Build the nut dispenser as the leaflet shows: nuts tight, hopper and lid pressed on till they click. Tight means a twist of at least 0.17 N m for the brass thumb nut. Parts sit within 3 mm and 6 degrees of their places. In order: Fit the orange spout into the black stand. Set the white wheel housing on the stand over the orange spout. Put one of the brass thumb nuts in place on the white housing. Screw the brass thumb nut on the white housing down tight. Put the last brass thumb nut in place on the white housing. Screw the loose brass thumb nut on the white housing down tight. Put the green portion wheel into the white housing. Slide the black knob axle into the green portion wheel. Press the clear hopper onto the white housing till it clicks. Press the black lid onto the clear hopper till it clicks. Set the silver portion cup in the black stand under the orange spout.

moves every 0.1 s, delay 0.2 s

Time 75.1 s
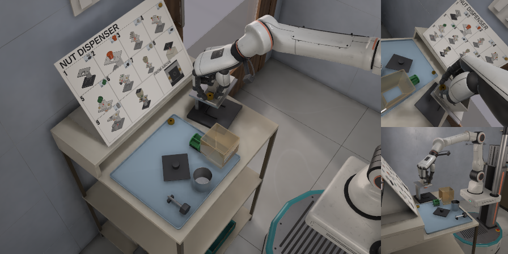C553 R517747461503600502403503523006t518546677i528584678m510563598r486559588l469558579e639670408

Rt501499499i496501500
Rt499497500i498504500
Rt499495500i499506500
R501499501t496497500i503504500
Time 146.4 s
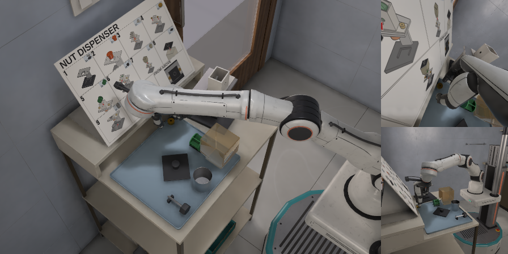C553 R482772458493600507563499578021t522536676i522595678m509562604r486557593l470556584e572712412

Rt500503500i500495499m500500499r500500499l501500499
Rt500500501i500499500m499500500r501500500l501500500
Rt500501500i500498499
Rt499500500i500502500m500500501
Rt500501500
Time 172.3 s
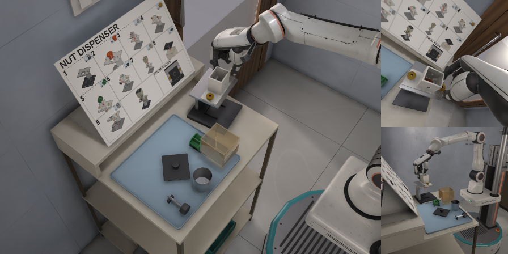C553 R531747485502600499423502564000t505553677i538579678m510563599r486559588l469558579e641669408

Rt510505499i496493498
Rt511505499i495494497
Rt512506498i494494496
Rt513506498i493493497
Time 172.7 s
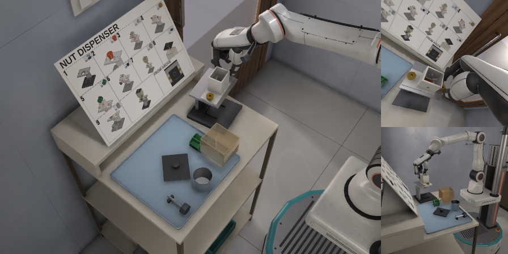C553 R531746485502600499423502564000t507552676i536579679m510563599r486559588l469558579e641669408

Rt514507497i493492496
Rt513509497i493491497
Rt512511497
hold
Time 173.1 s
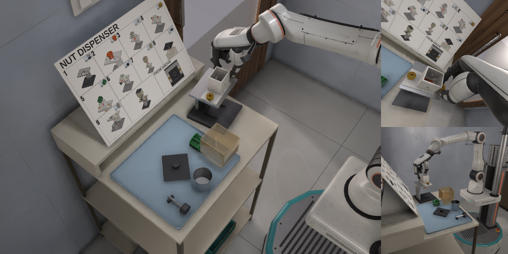C553 R531747485502600499423502564005t514547677i529584679m510563599r486559588l469558579e641669408

Rt503499500i498500500
Rt501496499i499503499
Rt500496499i499504499
Rt495498500i505502500
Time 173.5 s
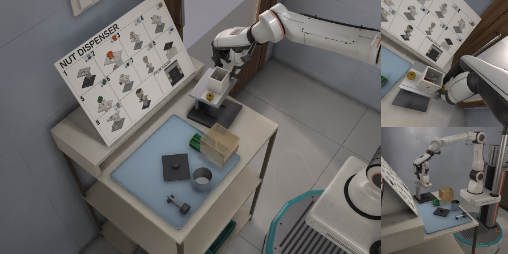C553 R531747485502600500423502564009t523545677i522587679m510563599r486559588l469558579e641669408

Rt487502500i512499500
Rt482507500i516494500
Rt485508500i513492500
Rt495509500i505491500
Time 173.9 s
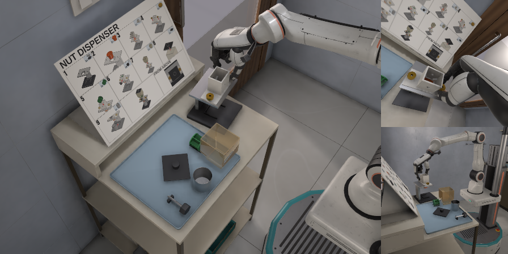C553 R531747485502600499423502564013t517542677i528590679m510563599r486559588l469558579e641669408

Rt504510499i497490498
Rt509511499i494488497
Rt510507500i495492498
Rt510506500i496493498
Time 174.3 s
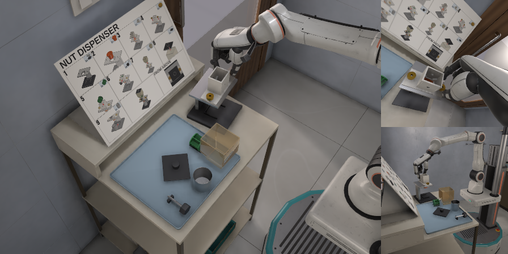C553 R531747485502600499423502564000t505553676i538578678m510563599r486559588l469558579e641669408

Rt510505499i495494497
Rt511506498i494494497
Rt512506497i493493496
Rt512507497i493492496
